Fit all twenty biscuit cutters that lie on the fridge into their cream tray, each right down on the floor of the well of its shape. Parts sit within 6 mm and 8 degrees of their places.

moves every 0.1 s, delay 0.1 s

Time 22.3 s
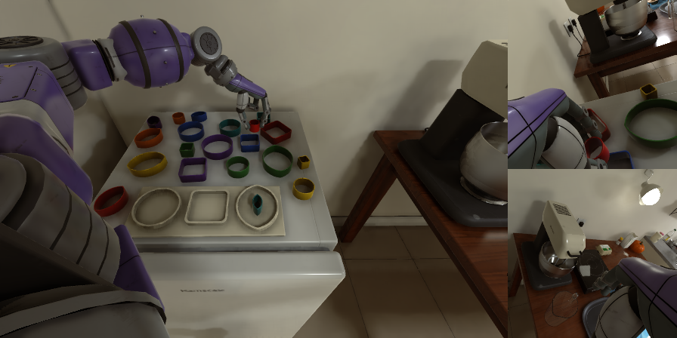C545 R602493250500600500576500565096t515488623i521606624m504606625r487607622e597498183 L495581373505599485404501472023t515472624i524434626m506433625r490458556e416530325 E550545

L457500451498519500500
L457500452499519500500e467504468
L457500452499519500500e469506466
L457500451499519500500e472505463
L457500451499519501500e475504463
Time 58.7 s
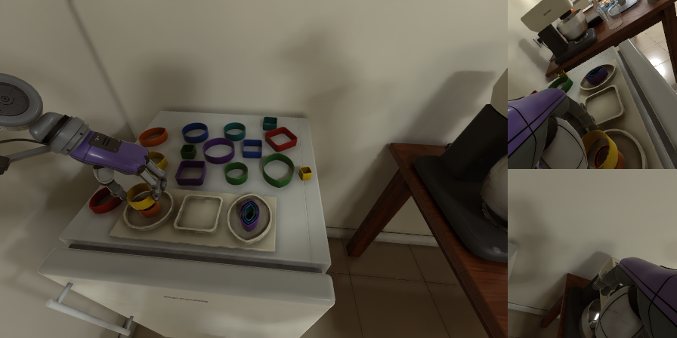C545 R585493290500600500544500590096t515488623i521606624m504606625r487607622e608498227 L442583317500600500401500485044t515484624i524425626m506425625r490458556e376525257 E526545

hold
L501503501
L501508501
L501512501
L501514500
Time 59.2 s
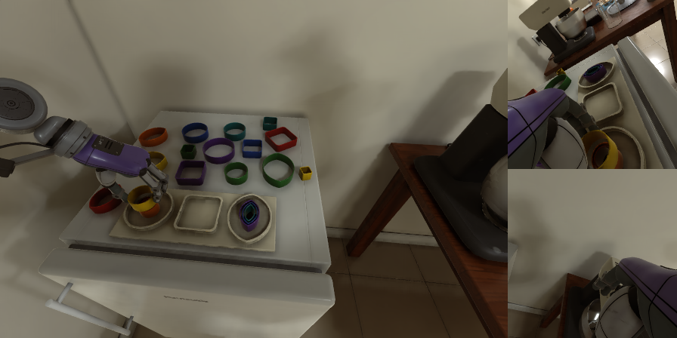C545 R585493290500600500544500590096t515488623i521606624m504606625r487607622e608498227 L443586317500600499401500485044t515484624i524425626m506425625r490458556e376525258 E526545

L500514500
L500515500
L500511500
L500507500
L500503500
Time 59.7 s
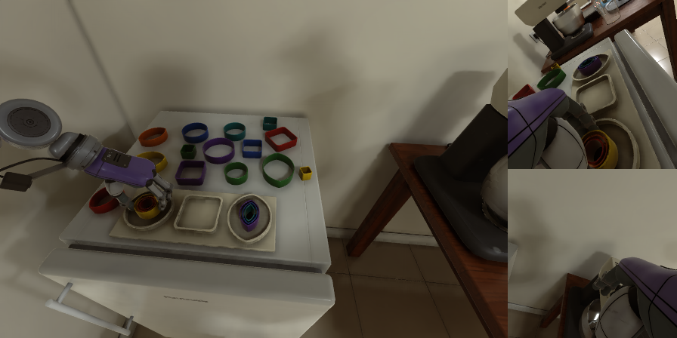C545 R585493290500600500544500590096t515488623i521606624m504606625r487607622e608498227 L443592317500600499401500485044t515484624i524425626m506425625r490458556e377525260 E526545

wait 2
Lt500495500i500503500m500502500
L500499500t501500500i500500501m500501500
Lt500501500i500499500m500499500
Lt500502500i500498500m500498500
L500497500t500502500i500498500m500497500
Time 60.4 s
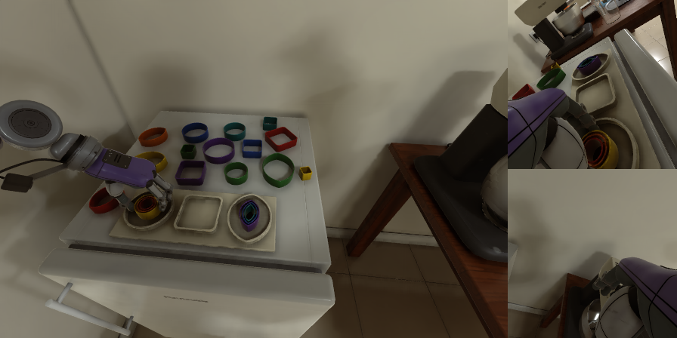C545 R585493290500600500544500590096t515488623i521606624m504606625r487607622e608498227 L443592317500600500401500485048t515486625i524423626m506423625r490458556e377525260 E526545

L500494500t500503500i500497500m500497500
L500487500t500504500i500493499m500494500r500501504
L499482500r500502506
L494483502500504500500r500502507
L486488504500510500500i500499500r500501506e500505501
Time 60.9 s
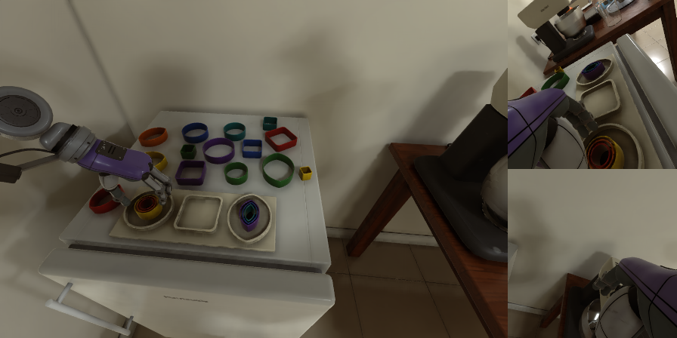C545 R585493290500600500544500590096t515488623i521606624m504606625r487607622e608498227 L442586317500600500401500487059t515490625i524416625m507417625r490460562e376525258 E526545

L473493507500519500500e501507507
L463497510500526500500e502507513
L457501512500530500500
L456506512500532500500r500500501
L464510510500526501500
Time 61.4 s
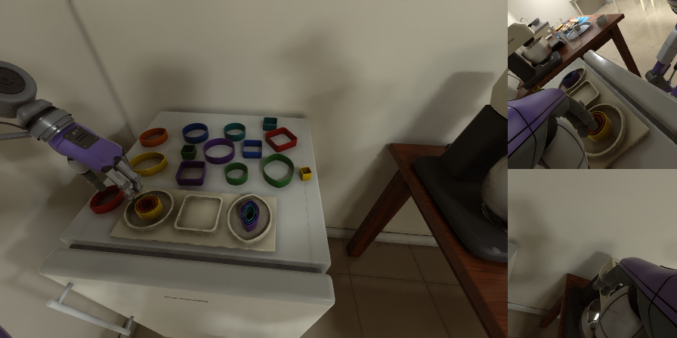C545 R585493290500600500544500590096t515488623i521606624m504606625r487607622e608498227 L423585322501600501406501533059t515490625i524416625m507417625r490460566e378528266 E526545

L475511507500518501500
L486508503499510501500
hold
hold
hold
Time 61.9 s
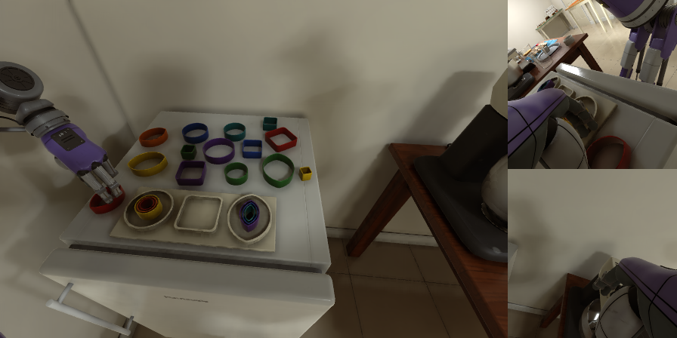C545 R585493290500600500544500590096t515488623i521606624m504606625r487607622e608498227 L416588324501600500412501548059t515490625i524416625m507417625r490460566e379528270 E526545

L500511500501500501500t500495500i499505500m500505500
L499520501
L499518501i500505500m500505500
L500509500t500496500i500505500m500504500
L500503499t500496500i500505500m500504500
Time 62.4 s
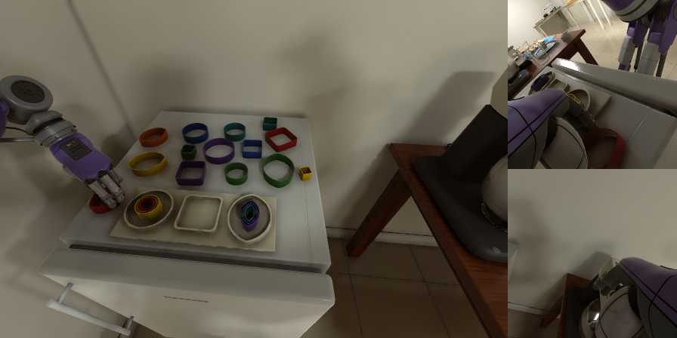C545 R585493290500600500544500590096t515488623i521606624m504606625r487607622e608498227 L416594324500600500412500548049t515486625i524422625m506422625r490460566e380529271 E526545

Lt500501500i500505500m500499500
L500501500t500497500i500501500m500501500
L500499500t501491499i500502500m500503500r500500498
L500490500t501489499r500500497
L501480500i499505499m500504499r500500497
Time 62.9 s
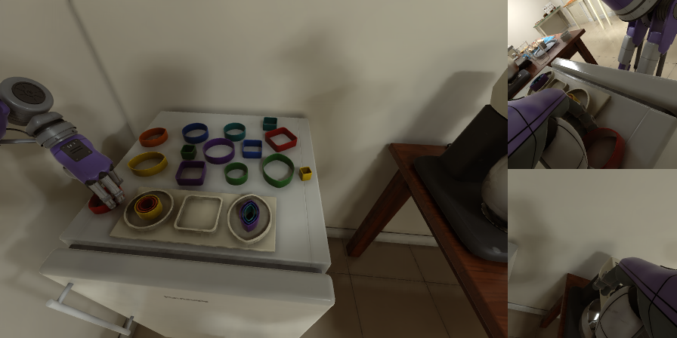C545 R585493290500600500544500590096t515488623i521606624m504606625r487607622e608498227 L416593324500600500412500548047t515484625i524423626m506423625r490460564e380528271 E526545

L507473499500499500500i499506499m500506499r500500497
L514473498500497500500r500500497
L527479496500496500500r500500497
L539489494499495500500
L552495492499493500500t500490499r500499497
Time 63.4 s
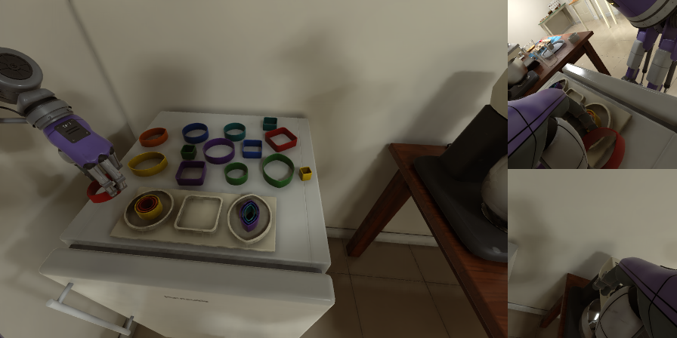C545 R585493290500600500544500590096t515488623i521606624m504606625r487607622e608498227 L427582323499600500410499543046t515485625i524423625m506424625r490460560e379528270 E526545

L559499491500491499500e503504510
L563500490500491499500
L565500490500491499500r500499498
L565500490500490499500
L566500490500490499500
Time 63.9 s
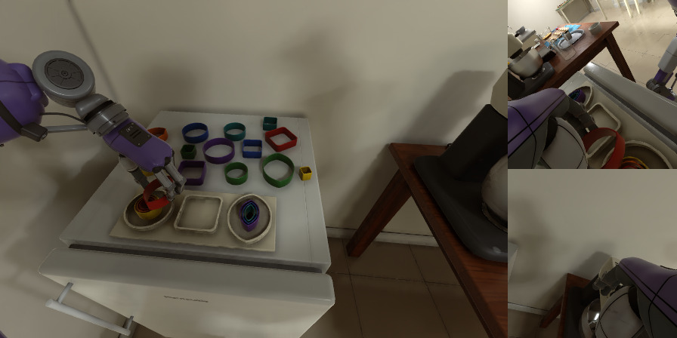C545 R585493290500600500544500590096t515488623i521606624m504606625r487607622e608498227 L459581318499600500404499528046t515485625i524423625m506424625r490458556e383529279 E526545

L565500490500491499500r500498499
L565501490500491499500
L557502491501491499500
L552502492501492499500e528502534
L539504494500494499500
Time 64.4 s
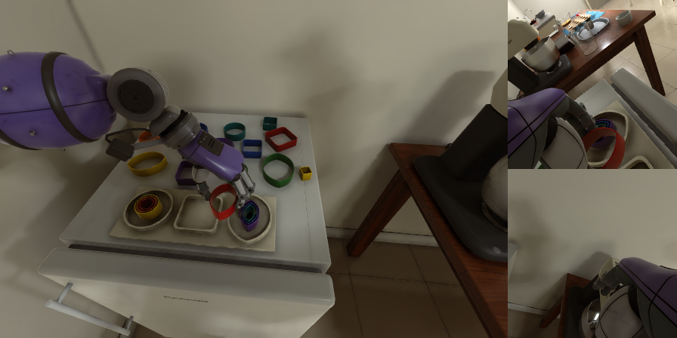C545 R585493290500600500544500590096t515488623i521606624m504606625r487607622e608498227 L490582313499600500401499513046t515485625i524423625m506424625r490456555e396531298 E526545

L527504497500496499500
L513504498
hold
L500500500
hold
